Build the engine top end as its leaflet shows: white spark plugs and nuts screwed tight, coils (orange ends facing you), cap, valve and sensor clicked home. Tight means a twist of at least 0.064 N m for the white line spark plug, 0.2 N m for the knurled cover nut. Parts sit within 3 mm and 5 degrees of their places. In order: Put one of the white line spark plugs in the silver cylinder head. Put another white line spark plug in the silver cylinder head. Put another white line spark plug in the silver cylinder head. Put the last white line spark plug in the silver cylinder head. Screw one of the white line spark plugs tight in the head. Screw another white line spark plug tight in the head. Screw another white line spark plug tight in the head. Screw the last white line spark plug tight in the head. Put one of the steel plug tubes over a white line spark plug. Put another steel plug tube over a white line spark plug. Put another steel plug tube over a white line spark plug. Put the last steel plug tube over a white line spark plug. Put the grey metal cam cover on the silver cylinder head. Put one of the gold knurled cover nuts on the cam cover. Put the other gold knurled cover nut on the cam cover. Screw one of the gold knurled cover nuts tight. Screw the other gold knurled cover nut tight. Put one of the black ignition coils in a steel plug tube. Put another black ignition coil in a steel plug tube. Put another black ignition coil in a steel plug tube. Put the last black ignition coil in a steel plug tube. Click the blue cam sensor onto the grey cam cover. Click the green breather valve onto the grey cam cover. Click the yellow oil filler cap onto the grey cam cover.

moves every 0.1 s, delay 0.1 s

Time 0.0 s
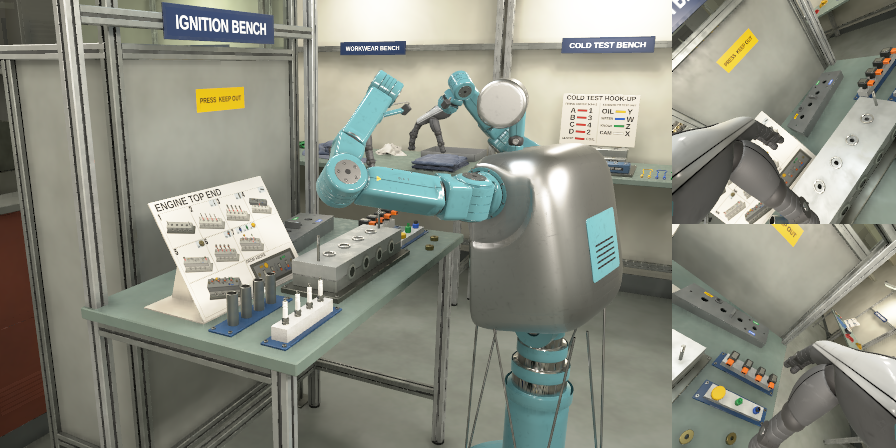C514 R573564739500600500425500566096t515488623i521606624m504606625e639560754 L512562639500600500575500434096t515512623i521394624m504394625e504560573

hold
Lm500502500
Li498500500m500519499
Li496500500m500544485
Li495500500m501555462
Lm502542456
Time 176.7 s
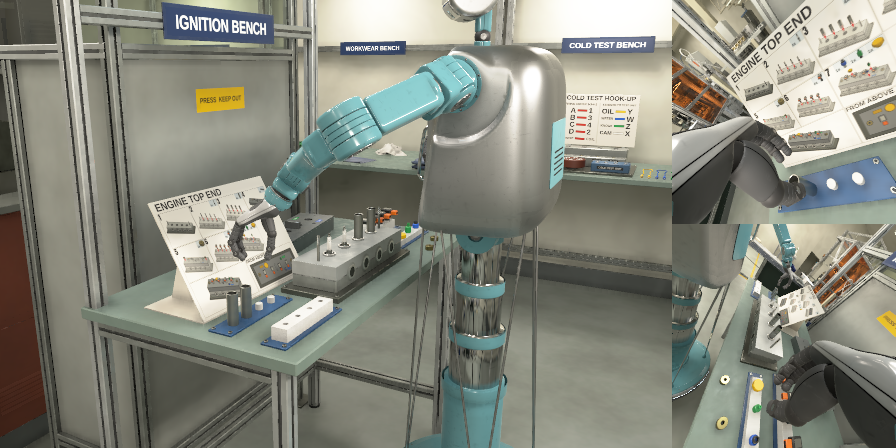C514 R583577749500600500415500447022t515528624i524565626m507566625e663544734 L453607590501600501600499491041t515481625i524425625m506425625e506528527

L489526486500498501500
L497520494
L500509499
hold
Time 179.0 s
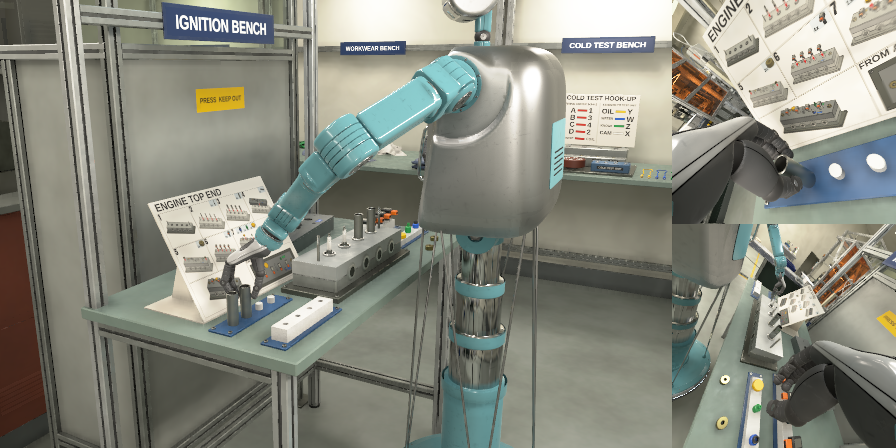C514 R583577749500600500415500447022t515528624i524565626m507566625e663544734 L449627584500600500600500494024t516472625i524433625m506434626e505536532

Lt500500499i500504500m500501499
Lt500501499i500504500m500500499
L500500500t500494499i500501500m500503499
L500498500t501487497i499502499m500506498
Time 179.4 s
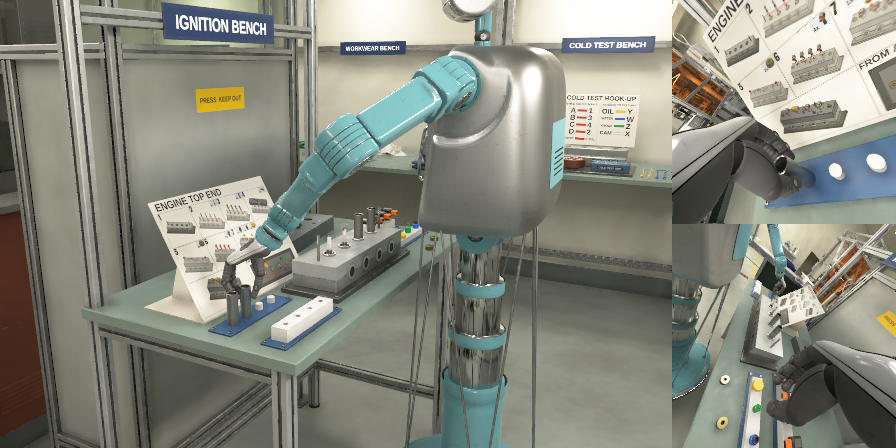C514 R583577749500600500415500447022t515528624i524565626m507566625e663544734 L449627584500600500600500494022t515473625i524437625m506436625e505536532

L500493500t501484497i499503499m500507498
L500485500
L501479502t501488497i499505499
L501477504t501488496i499506498m500508497
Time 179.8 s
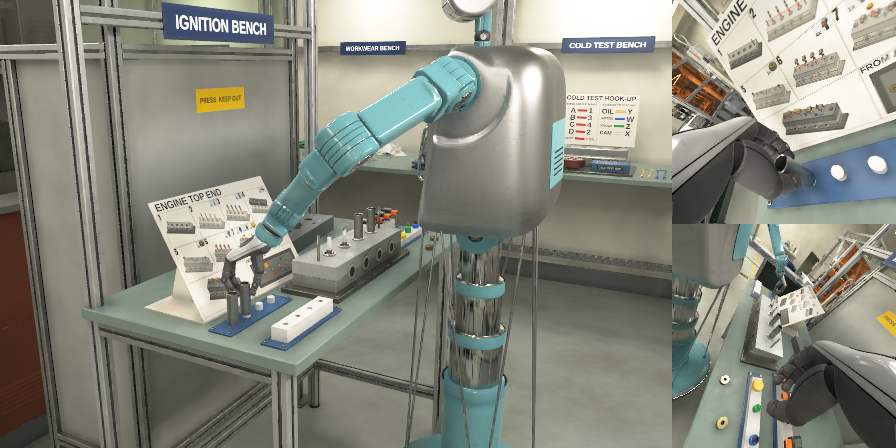C514 R583577749500600500415500447022t515528624i524565626m507566625e663544734 L449624584500600500600500494018t515469625i524436626m506436626e506534531

L503478514500501500500t501486496i499507498m500509497
L506480527500503500500t501484495i499508497m499510496
L512482539500504499500e490502512
L516482546500505500500e488505516
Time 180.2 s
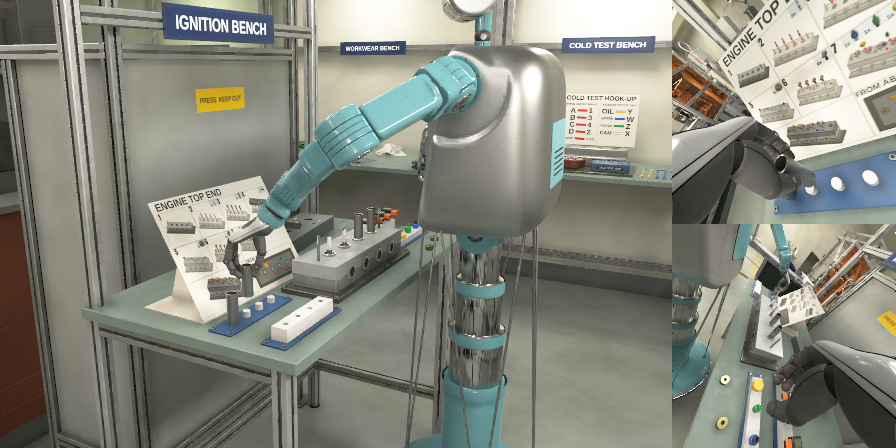C514 R583577749500600500415500447022t515528624i524565626m507566625e663544734 L450614590500600500600500492018t515469625i524436625m506437626e505532530

L522483548500506500500e488509519
L527484546500506500500e489511520
L530484545500505500500e489511521
L532484544500505500500e489512524
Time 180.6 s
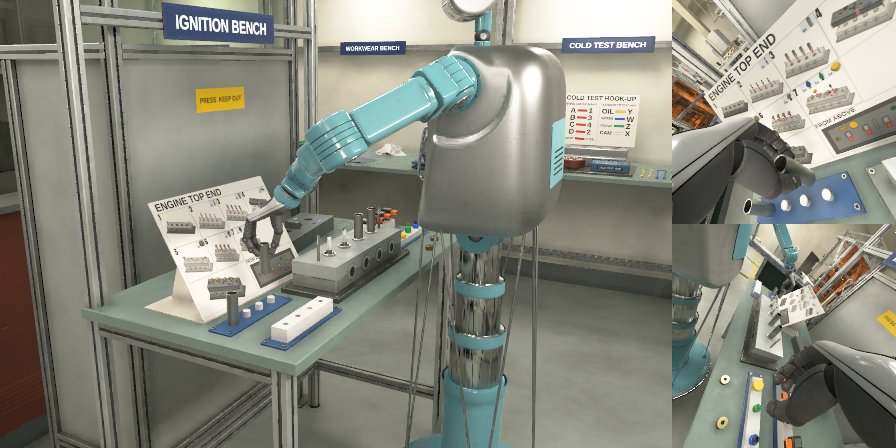C514 R583577749500600500415500447022t515528624i524565626m507566625e663544734 L459607610500600500599500484017t515469625i524437625m505437625e500535538

L533484543500506500500e489512527
L533484543500506499500e489513531
L533484543500506499500e489513536
L533484543500505500500e490513540
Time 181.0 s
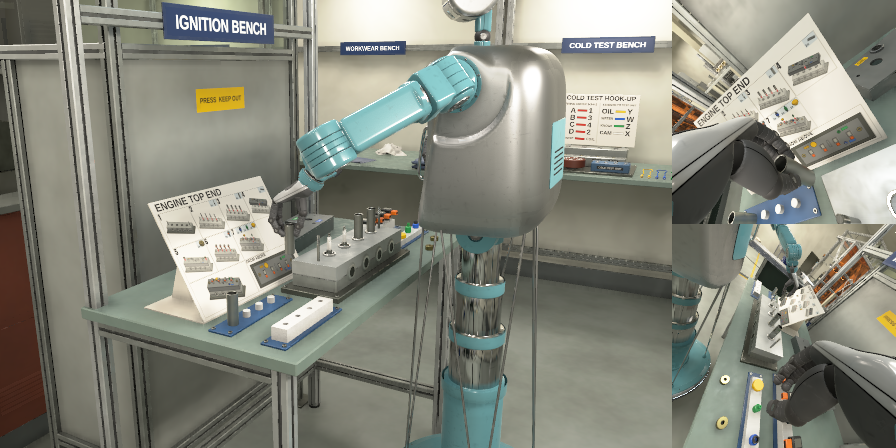C514 R583577749500600500415500447022t515528624i524565626m507566625e663544734 L473600628500600500597500476017t515469625i524437625m505437625e496540549

L533484543500505500500e491512544
L533484544500506500500e493510547
L535485541500506500500e496509548
L538485537500506500500e499508547
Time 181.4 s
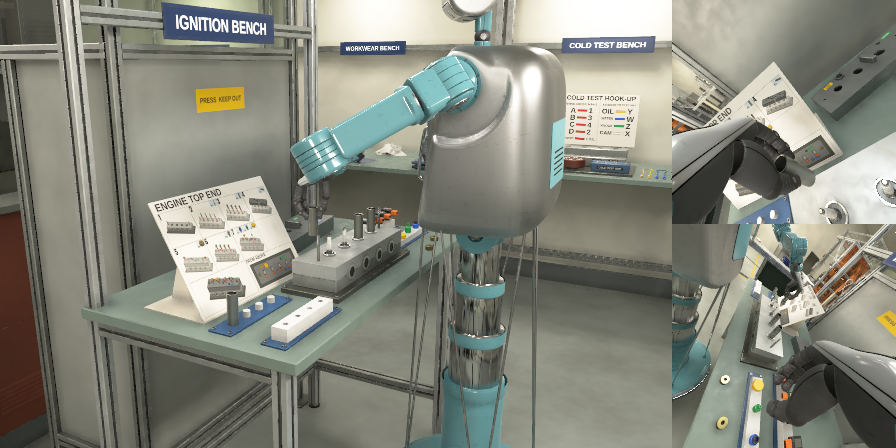C514 R583577749500600500415500447022t515528624i524565626m507566625e663544734 L488593647500600500595500468017t515469625i524437625m505437625e492545568

L538487528500505500500e502507540
L534491515500504500500
L524495505500503499500
L512498501
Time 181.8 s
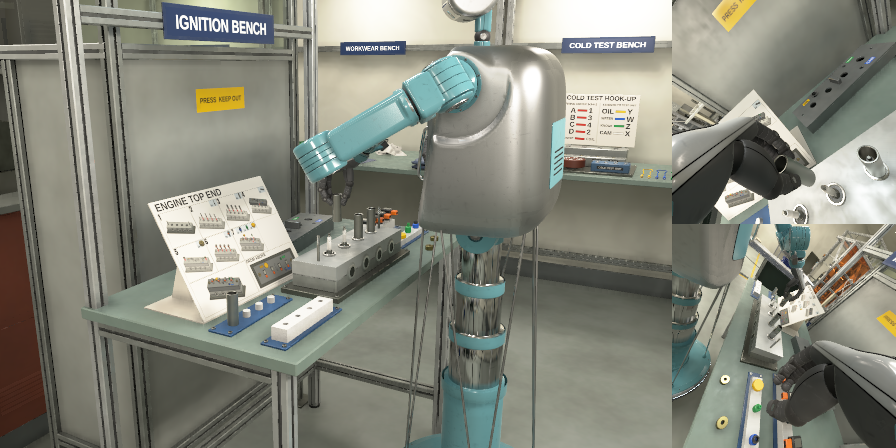C514 R583577749500600500415500447022t515528624i524565626m507566625e663544734 L503588659499600500592501461017t515469625i524437625m505437625e493549584

hold
L500500500500500500500
hold
L500503500
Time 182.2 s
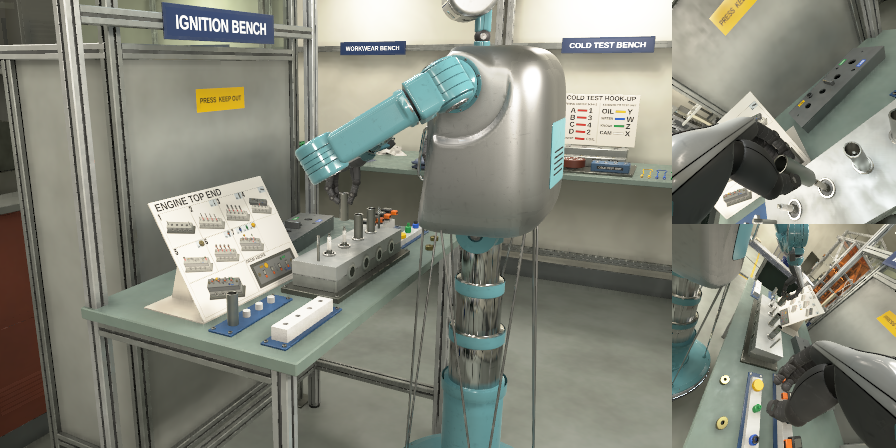C514 R583577749500600500415500447022t515528624i524565626m507566625e663544734 L506588659500600500592500460017t515469625i524437625m505437625e493549586

L501510499
L502517499
L501523499
L500525500
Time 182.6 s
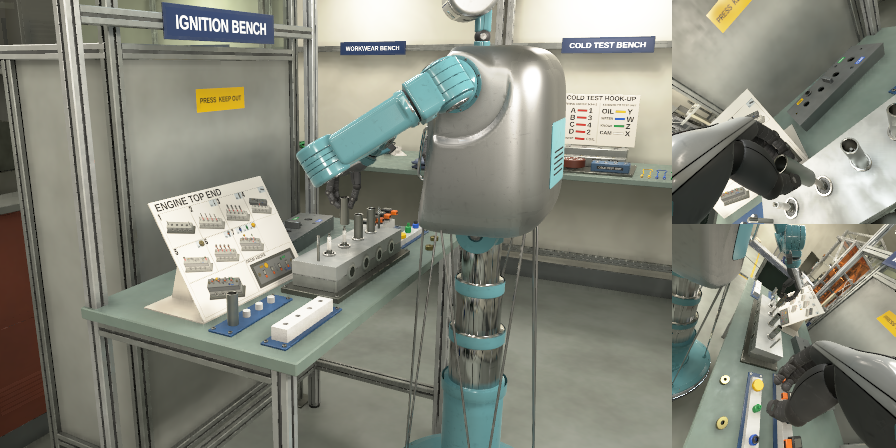C514 R583577749500600500415500447022t515528624i524565626m507566625e663544734 L507592659500600500592500460017t515469625i524437625m505437625e494551585

L500524500
L500520500e503505496
L500516500e501502497
L500512500
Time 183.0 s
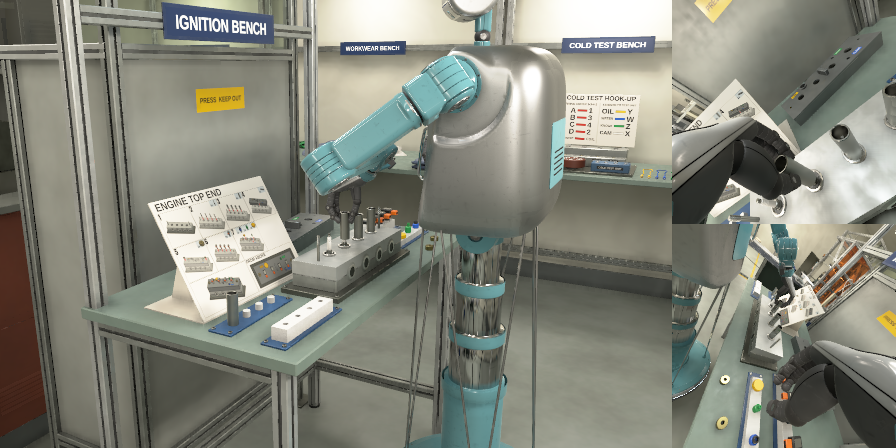C514 R583577749500600500415500447022t515528624i524565626m507566625e663544734 L507602659500600500592500460017t515469625i524437625m505437625e496555583

L500511500
L500509500
hold
hold
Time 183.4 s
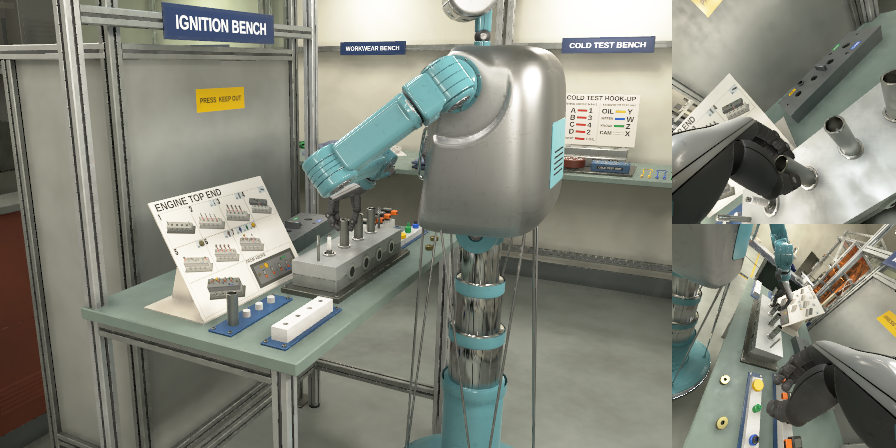C514 R583577749500600500415500447022t515528624i524565626m507566625e663544734 L507607659500600500592500460017t515469625i524437625m505437625e497556583

Lt500484495m501509496
hold
Lt500492498i499503499m500505498
Lt501500500i499500500m499500500
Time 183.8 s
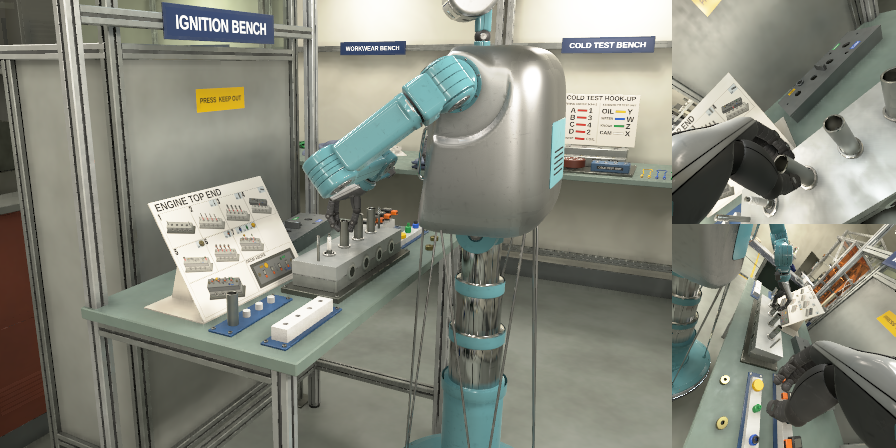C514 R583577749500600500415500447022t515528624i524565626m507566625e663544734 L507607659500600500592500460017t515469625i524437625m507437625e497556582

Lt501501500i500499500m499499500
Lt500501500i500498500m499498500
Lt500501500i500498500m500498500
Lt500502500i500497500m500497500
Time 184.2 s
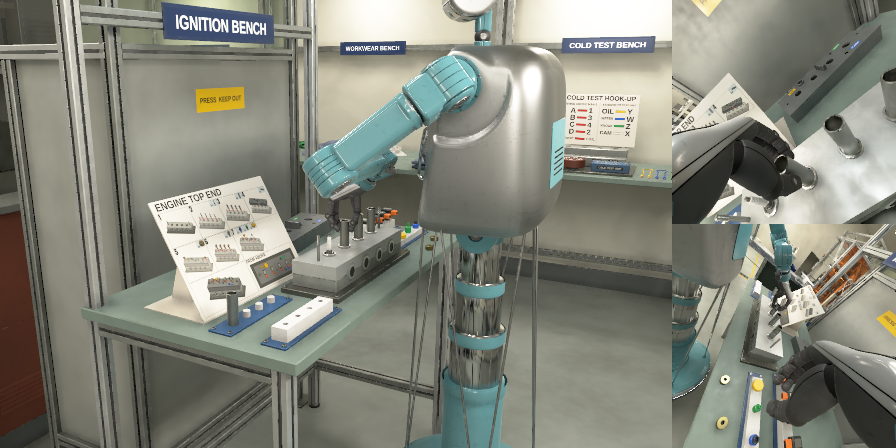C514 R583577749500600500415500447022t515528624i524565626m507566625e663544734 L507607659500600500592500460022t515471625i524435625m505435625e497556582

Lt500509499i500492500m500492500
Lt500510499i500491500m501491500
Li500494500
Lt500503500
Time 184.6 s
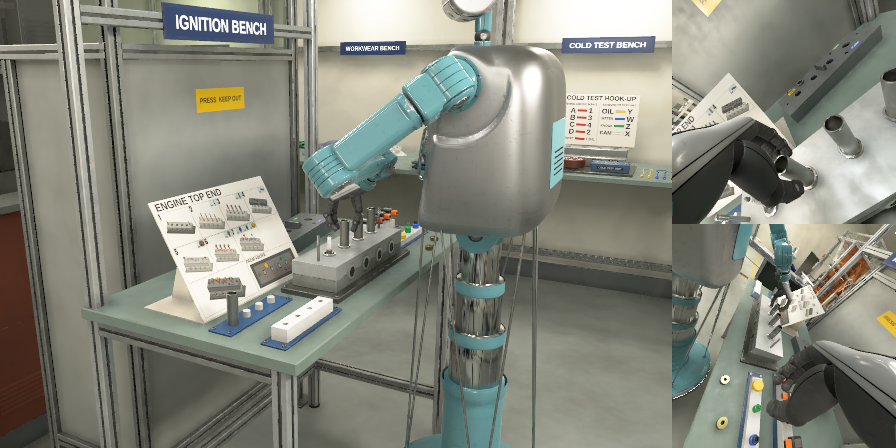C514 R583577749500600500415500447022t515528624i524565626m507566625e663544734 L507607659500600500592500460038t515480624i524426625m506427625e497556582

hold
hold
L500494500
L500483500
L499475498
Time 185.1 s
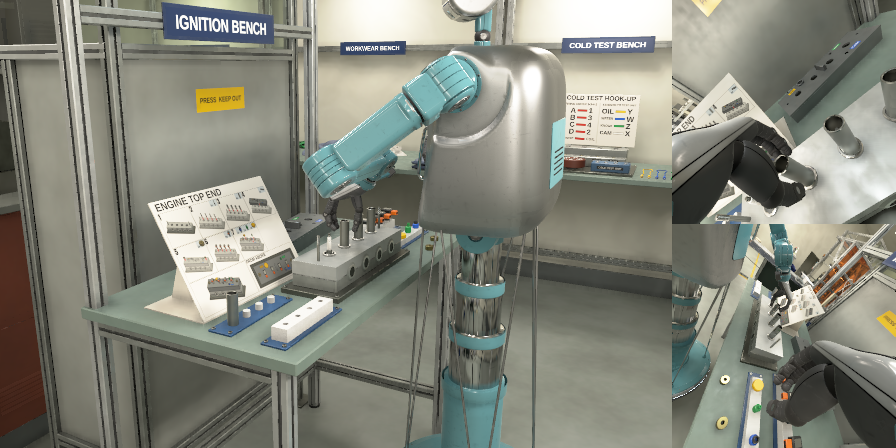C514 R583577749500600500415500447022t515528624i524565626m507566625e663544734 L507606659500600500592500460041t515481624i524425625m506425625e497556583

L497473495
L489479485500498500500
L478492471500496500500e492486467
L470501459500495500500e494483452
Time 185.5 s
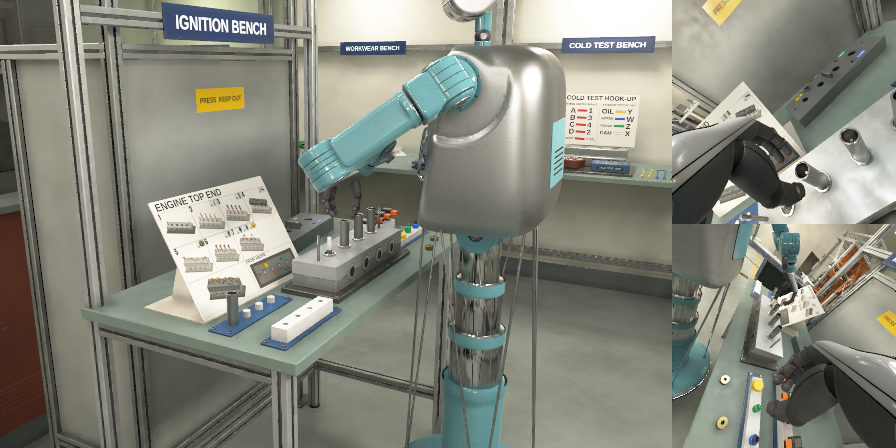C514 R583577749500600500415500447022t515528624i524565626m507566625e663544734 L505596656500600500592500461041t515481624i524425625m506425625e495552580

L467502455500495500500e499482447
L466502455500495500500e503481447
L466502455500495500500e507478449
L467502455500495500500e510477452
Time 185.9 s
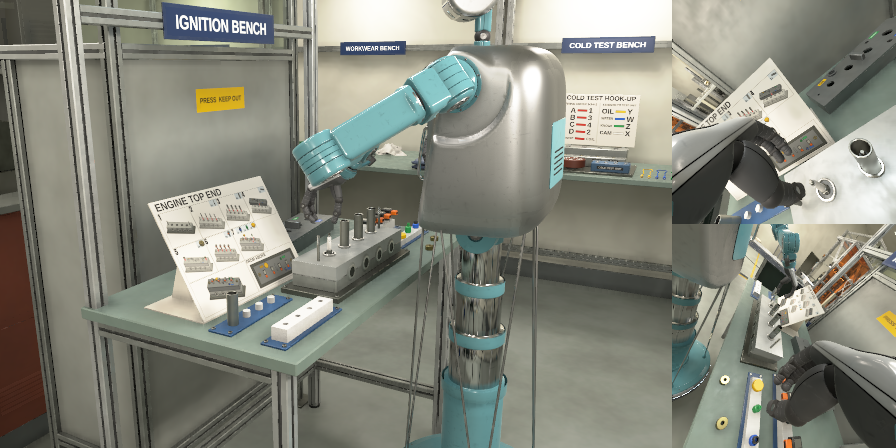C514 R583577749500600500415500447022t515528624i524565626m507566625e663544734 L491596637500600501595500468041t515481624i524425625m506425625e494544559

L467502455500495500500e513476456
L467503455500495500500e515477460
L466502455500495500500e516477465
L466502455500494500500e516478469
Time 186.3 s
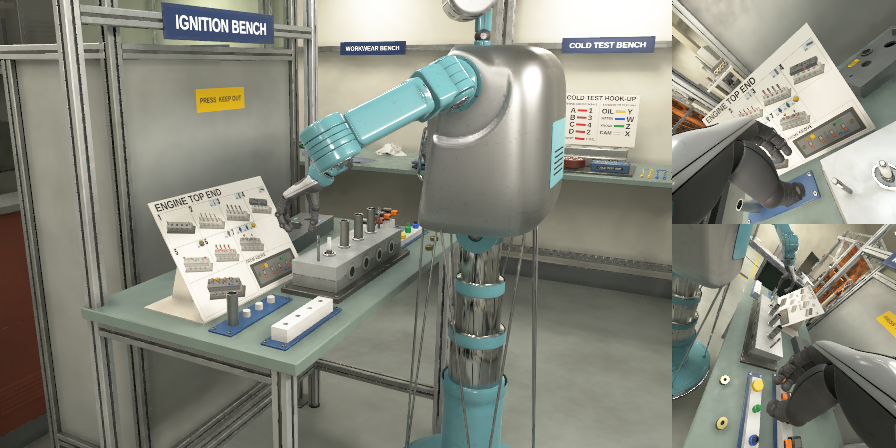C514 R583577749500600500415500447022t515528624i524565626m507566625e663543734 L477597618500600501597500475041t515481624i524425625m506425625e499534539

L466502454499494500500e515478474
L467504455499495500500
L467506455500495501500
L467511456500495501500
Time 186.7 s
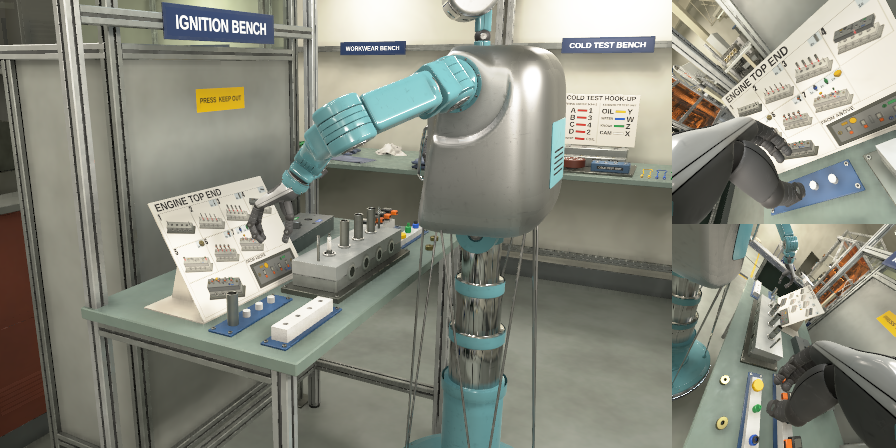C514 R583577749500600500415500447022t515528624i524565626m507566625e663544734 L462598599500600500599499483041t515481624i524425625m506425625e505525528

L468517457500495500500
L471522460500495500500
L474526464500495500500
L480528474500496501500
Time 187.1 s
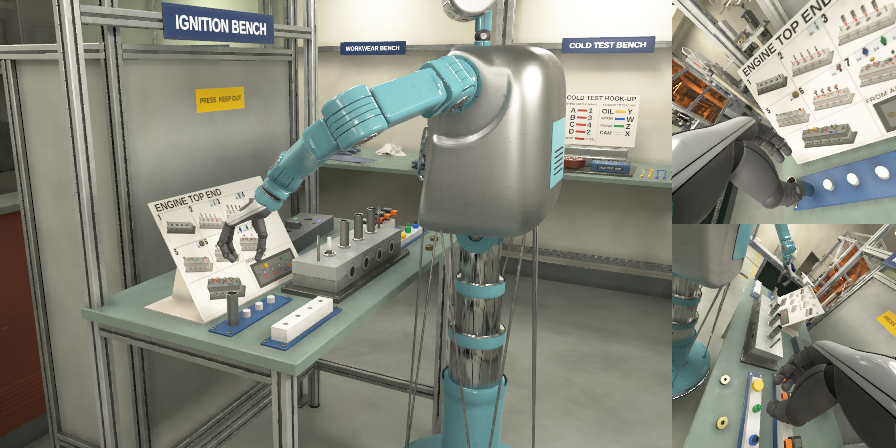C514 R583577749500600500415500447022t515528624i524565626m507566625e663544734 L448605581500600500600500490041t515481624i524425625m506425625e509523524

L489528486
L496521494
hold
L501502500
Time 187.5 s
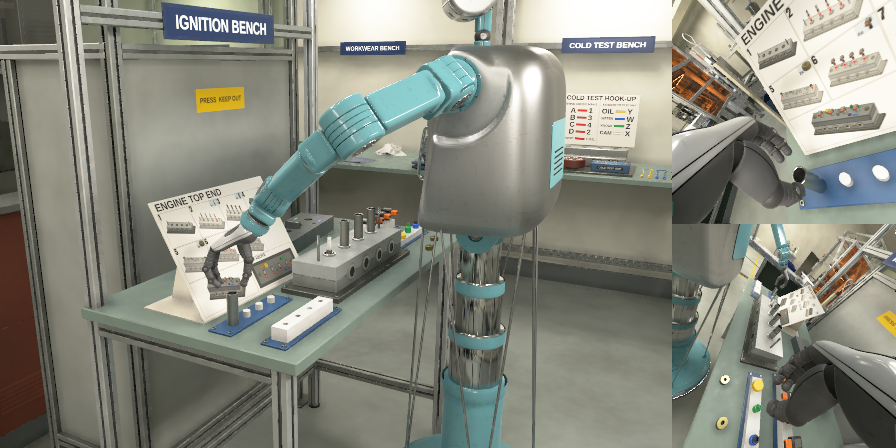C514 R583577749500600500415500447022t515528624i524565626m507566625e663544734 L442616573500600500600500494041t515481624i524425625m506425625e508527526

hold
hold
L499511501
L500521500
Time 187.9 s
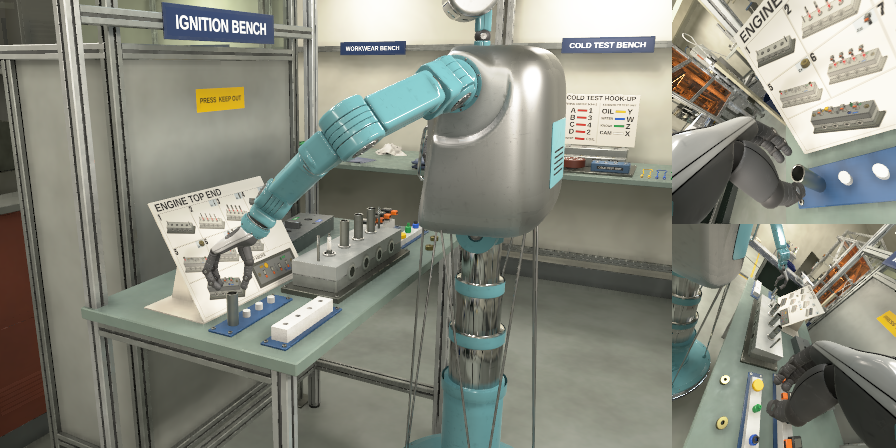C514 R583577749500600500415500447022t515528624i524565626m507566625e663543734 L443617573500600500600500494041t515481624i524425625m506425625e508527526

L501524500
L500520500
L500512500
hold
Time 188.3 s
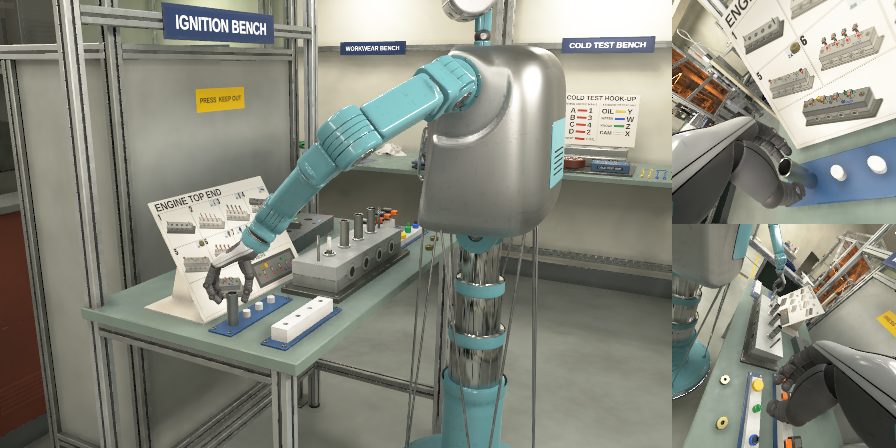C514 R583577749500600500415500447022t515528624i524565626m507566625e663543734 L443626573500600500600500493041t515481624i524425625m506425625e507533529

hold
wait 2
Lt500497500i500502500m500503500
Lt500495500i500504500m500505500
Lt500495500m500505500
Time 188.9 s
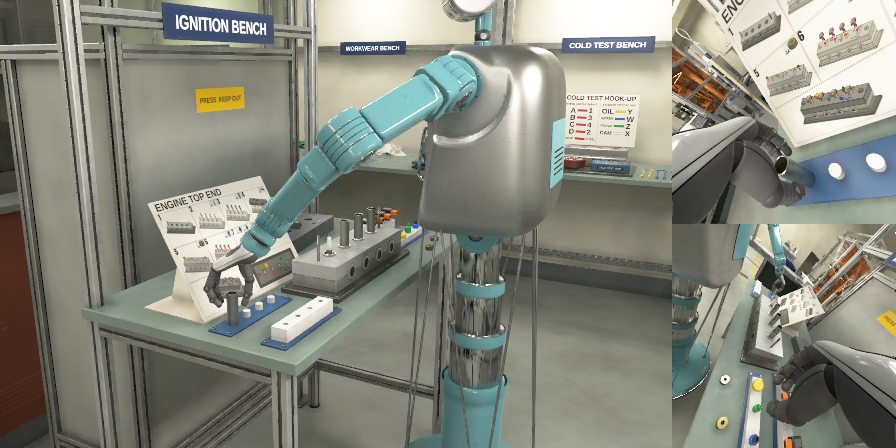C514 R583577749500600500415500447022t515528624i524565626m507566625e663543734 L443627573500600500600500494038t515480624i524426625m506427625e506533530

Lt500496500i500504500m500505500
Lt500496500i500504500m500505500
Li500504500m500505500
Lt500496500i500504500m500505500
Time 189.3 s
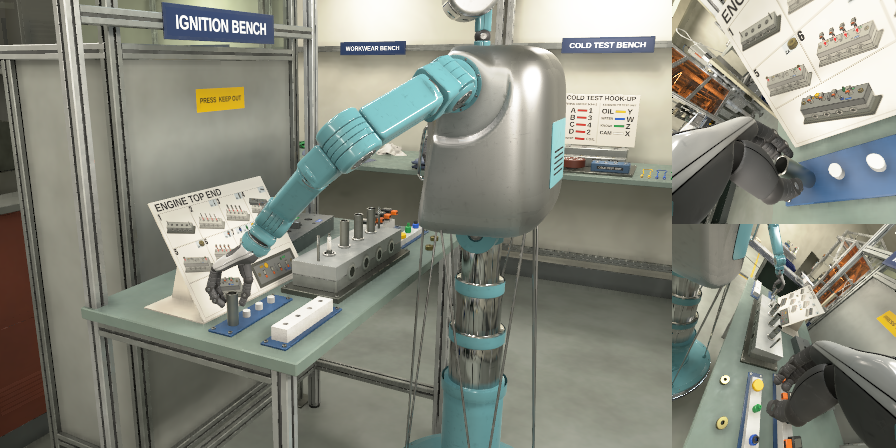C514 R583577749500600500415500447022t515528624i524565626m507566625e663543734 L443627573500600500600500494027t515475624i524432625m506433625e506533530

Lt500496500i500504500m500505500
Lt500496500i500504500m500505500
Lt500501500i500504500m500500499
Li500504500m500500499
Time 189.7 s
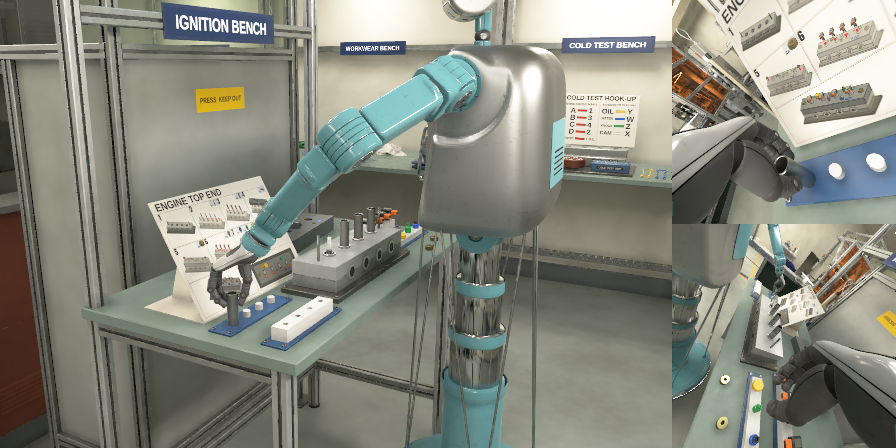C514 R583577749500600500415500447022t515528624i524565626m507566625e663543734 L443627573499600500600501494021t516473625i524436625m506437626e507533529

L500499500t500498499i499500500m500502499
L500497500t500491498i499501499m500505499
L500489500t501486497i499503499m500507498
L500482500i499504499
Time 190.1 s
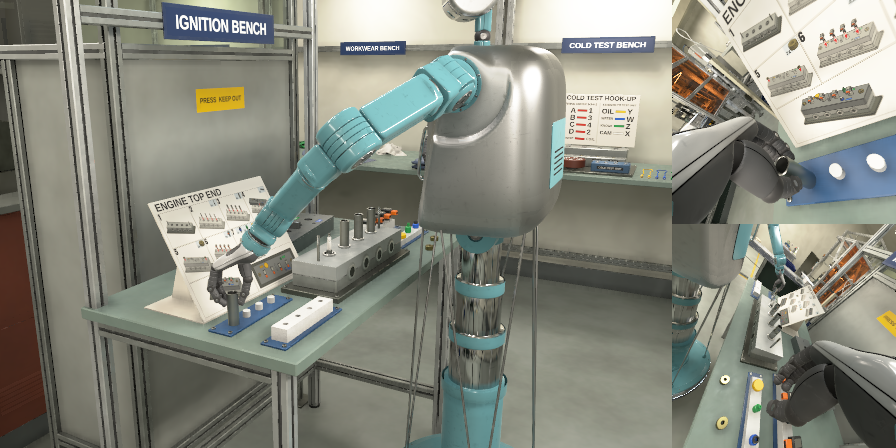C514 R583577749500600500415500447022t515528624i524565626m507566625e663543734 L443626573500600500600500493020t515472624i524437625m506438625e507533529

L501478501
L503477503500500499500i499506498m499507497
L507474509500501499500t500487497m499508497
L511470516500502500500t501486496i499507498m499509497
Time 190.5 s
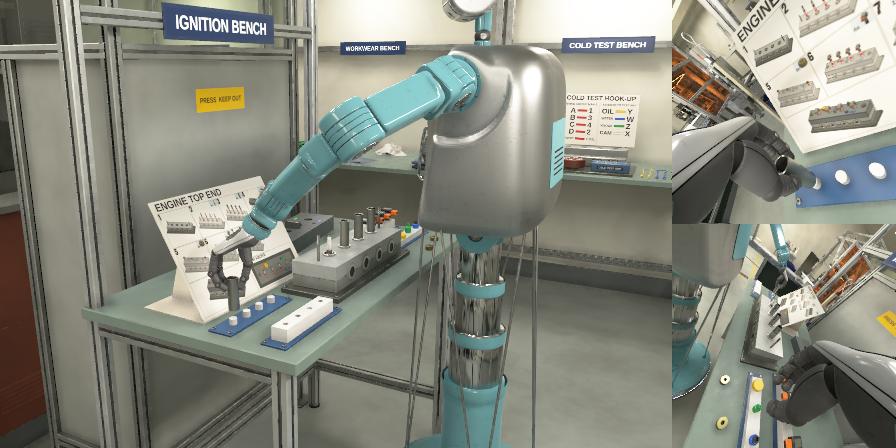C514 R583577749500600500415500447022t515528624i524565626m507566625e663543734 L444616574500600500600500494018t516471624i524437625m506438625e508528526

L517465523500503500500t501485496
L522463528500504500500
L524463531500504500500
L525464532500504499500
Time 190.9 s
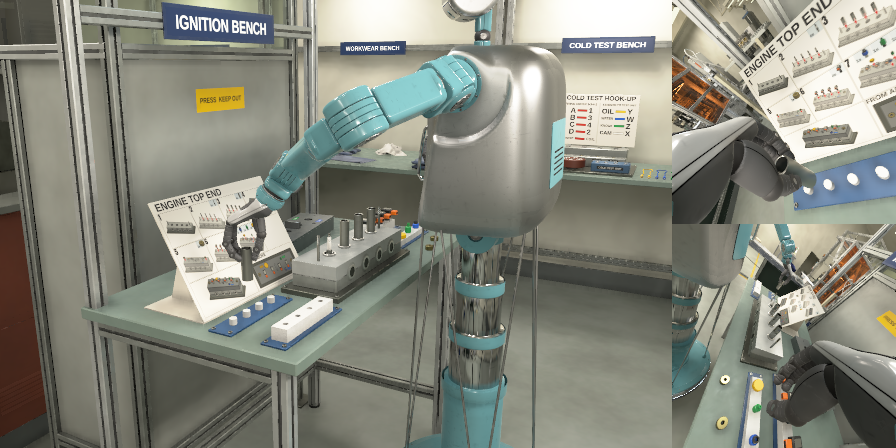C514 R583577749500600500415500447022t515528624i524565626m507566625e663543734 L452601584499600500599501489018t516471624i524437625m505439626e509523523

L526468534500505499500e494495504
L528473537500505499500
L530480540500504500500
L532486541500504500500
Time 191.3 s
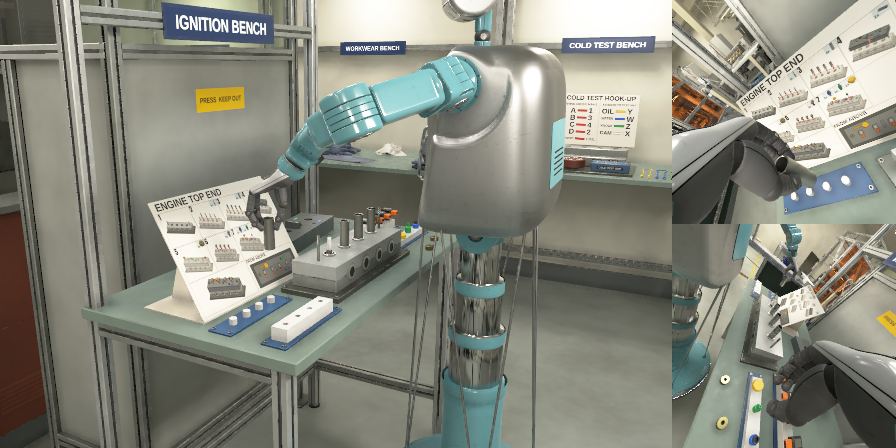C514 R583577749500600500415500447022t515528624i524565626m507566625e663544734 L463588599500600500598500482018t516471624i524437625m505439626e507521525

L533492542500504500500
L533497543500505499500
L533501543500505499500e479521538
L533502543500504500500e480522543
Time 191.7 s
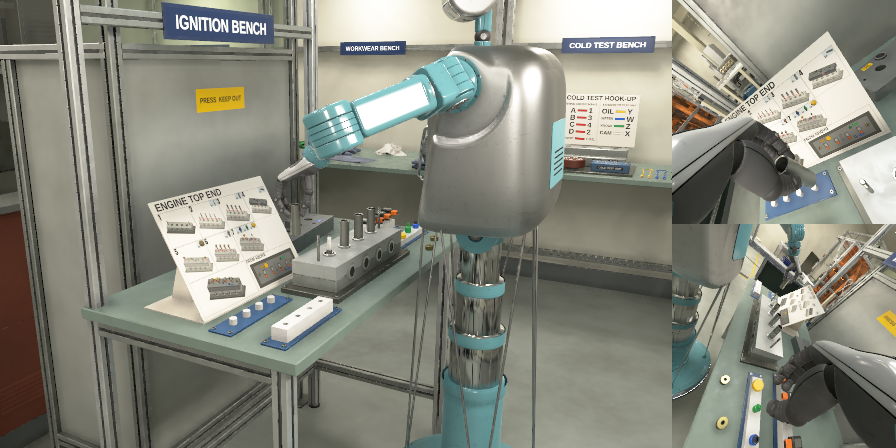C514 R583577749500600500415500447022t515528624i524565626m507566625e663544734 L478586617500600500597500476018t516470624i524437625m505439626e499529536

L534502543500504500500e483524547
L533503541500504499500e487524549
L528503535500504499500e491519543
L521503527500503500500t500485496m500508496e495514534
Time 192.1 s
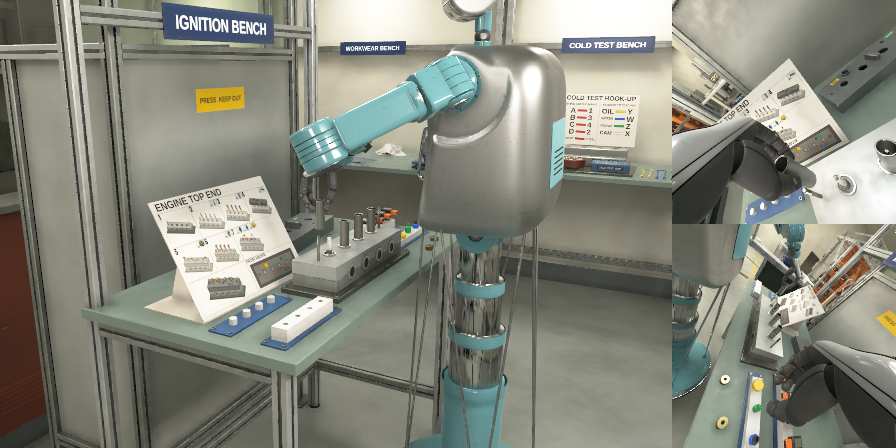C514 R583577749500600500415500447022t515528624i524565626m507566625e663543734 L492587635500600500595499470018t516470624i524437625m505439626e492539555

L512502515
L504501505
hold
hold
